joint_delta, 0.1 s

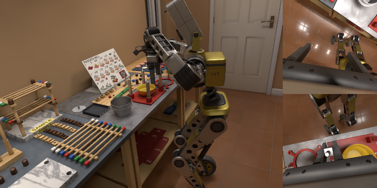R joints 86 61 -78 120 -58 103 -95, 279 -204 160, -46 16 -88, 33 94 -1, 18. L joints 164 74 -117 125 134 -115 52, 240 299 326, 0 0 -100, -8 -100 0, 110. Torso joints 351. Base. Camera 81 1287 709, 21 -88 -43, -98 -19 -10

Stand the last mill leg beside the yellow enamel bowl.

R492501497502491494496482 B500500500
